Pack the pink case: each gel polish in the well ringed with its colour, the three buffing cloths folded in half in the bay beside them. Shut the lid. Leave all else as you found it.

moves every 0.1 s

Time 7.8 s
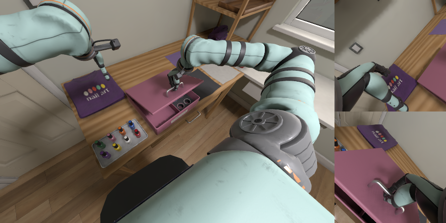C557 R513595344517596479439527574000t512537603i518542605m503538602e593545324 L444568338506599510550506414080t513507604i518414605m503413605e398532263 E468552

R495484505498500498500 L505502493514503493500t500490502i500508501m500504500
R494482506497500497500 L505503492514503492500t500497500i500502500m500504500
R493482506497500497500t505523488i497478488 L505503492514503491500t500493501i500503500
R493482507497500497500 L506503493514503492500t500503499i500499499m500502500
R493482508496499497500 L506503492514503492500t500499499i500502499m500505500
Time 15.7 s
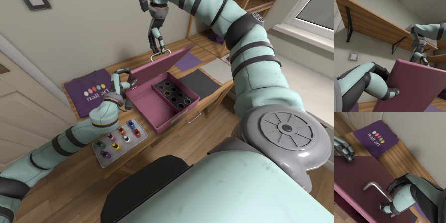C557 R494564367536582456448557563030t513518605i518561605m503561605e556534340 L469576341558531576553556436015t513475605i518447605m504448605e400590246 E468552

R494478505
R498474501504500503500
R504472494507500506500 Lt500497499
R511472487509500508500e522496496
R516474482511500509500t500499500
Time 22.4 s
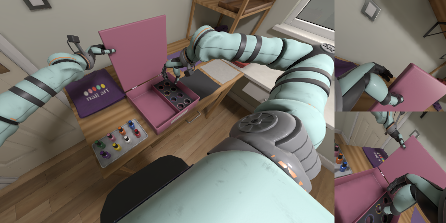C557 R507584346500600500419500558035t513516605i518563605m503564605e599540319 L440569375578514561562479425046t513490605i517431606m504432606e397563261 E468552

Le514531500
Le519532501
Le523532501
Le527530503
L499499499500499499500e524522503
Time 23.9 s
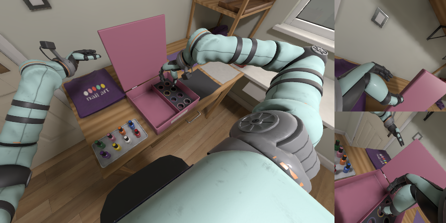C557 R503585342500600500416500554035t513516605i518563605m503564605e597543321 L427570361578517560563479425046t513491605i517431606m504432606e400586251 E468552

R484506482500495500500 L481500472497504510500
R483507480500494501500 L485501475495505513500
R483507480500494500500 L482502469494506515500
R483507479500494500500 L478503462494506516500
R482507478500494500500 L476503460494506515500
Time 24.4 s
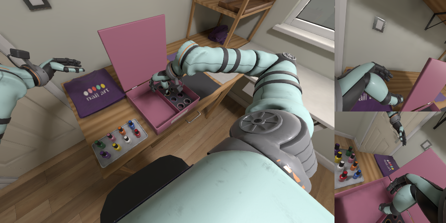C557 R494590332500600500411500545035t513516605i518563605m503564605e589552327 L416572344575543551560489421046t513491605i517431606m504432606e387582237 E468552

R482507479500494500500 L476503460494507515500
R483507480500494500500 L477504460493507516500
R483507480500494500500 L478504460493506516500
R483507480500494500500 L478504461493506516500
R484507480500493500500 L477504461494507515500
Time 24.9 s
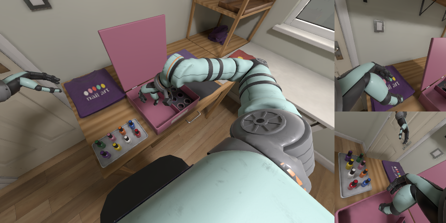C557 R484595322501600500406500534035t513516605i518563605m503564605e578560332 L403576322562569536553496415046t513491605i517431606m504432606e376573220 E468552

R484507481500493501500 L477504461494507515500
R485506482500493501500 L478503461493506516500
R487506484499492500500 L478504460493506516500
R489508486500492500500 L478504461493506516500
R488511485500495500500 L478504461493506516500
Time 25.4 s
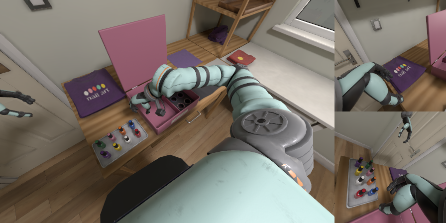C557 R476600313500600500402500520035t513516605i518563605m503564605e568567335 L389580301541589521544501410046t513491605i517431606m504432606e371563201 E468552

R487513484500497500500 L479505461493506515500
R488516485e482523496 L479505461494506515500e502485469
R489519487 L478505461494506516500e504485469
R490521488 L479505461493506516500e506480469
R493520490 L481504464493505515500e507479471
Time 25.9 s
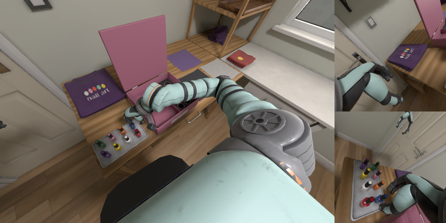C557 R469611306500600500402500518035t513516605i518563605m503564605e559579333 L376584280515599507533501406046t513491605i517431606m504432606e373553183 E468552

R495518493 L484503469495504513500e507483477
R497515495e496514495 L488503475496504510500e506486482
R498510497 L491502483496503507500
R499505498 L495500489497502505500
R501503498 L499500494
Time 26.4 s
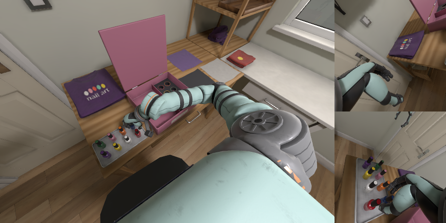C557 R467617304500600500402500519035t513516605i518563605m503564605e557585330 L370586269500600500527500404046t513491605i517431606m504432606e376545173 E468552

hold
R501499500
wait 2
R502498500
L502498500
R502499501
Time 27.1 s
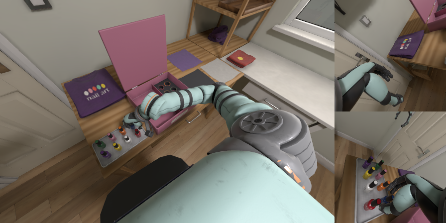C557 R468617304500600500402500519035t513516605i518563605m503564605e558585330 L370586269500600500527500404046t513491605i517431606m504432606e376545173 E468552

R502499501
hold
L502498499
R501499499m500499500
R501502499
R501506499t500501500i500499500m500498500
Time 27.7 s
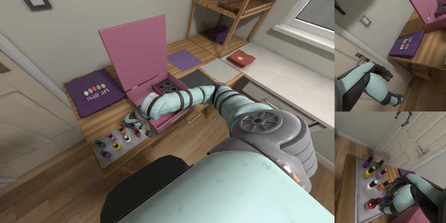C557 R468618304500600500402500519034t513516605i518563605m503563605e558586330 L370586269500600500527500404046t513491605i517431606m504432606e376545173 E468552

R501511500t500504499i500498500m500499500
R502516500t500502500i500499500m500499500
R502517500t500502500
R501517499t501507499i499496500m500497500
R501514500t500501500i499500500m500500501
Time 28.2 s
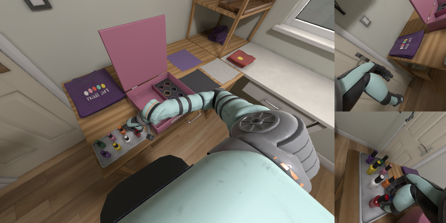C557 R468628304500600500402500519026t513521604i518560605m503561605e560590326 L370586269500600500527500404046t513491605i517431606m504432606e376545173 E468552

R501509500t500505499i500497499m500498499
R501504499t499497501i500500501m500499500
Ri500500501
hold
Rt500502500i500497500m500498500
Rt500506500i500493500m500495500
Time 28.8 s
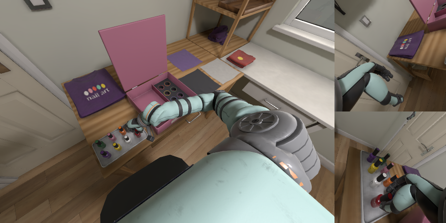C557 R468630304500600500402500519025t512520605i517558606m504559605e561592325 L370586269500600500527500404046t513491605i517431606m504432606e376545173 E468552

Rm500495500
Rt500505500i500493500m500495500
R501499500t500505500i500493500m500495500
Rt500505500i500493500m500495500
Rt500500499i500499499m500495500
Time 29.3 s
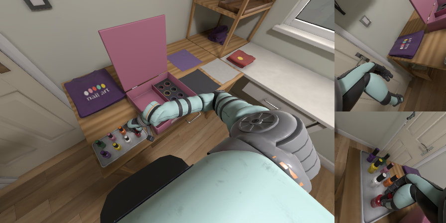C557 R468630304500600500402500519013t512525605i518550607m504551606e561592325 L370586269500600500527500404046t513491605i517431606m504432606e376545173 E468552

Rt500500499m500495500
Rt501507498i500493498m500499499
Rt501514497i500489498m500499499
Rt501517496i499488497m500498498
Rt501515496m500497498
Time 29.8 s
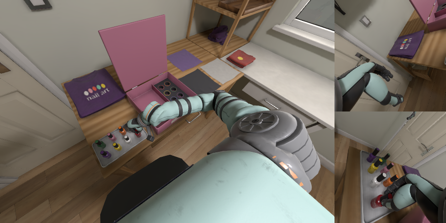C557 R468630304500600500402500519010t512527605i518549607m503550605e561592325 L370586269500600500527500404046t513491605i517431606m504432606e376545173 E468552

Rt502515496m500496498
Ri499488495
Rt503515495
R501498500t503516495
R501493500
R501486500i499487495
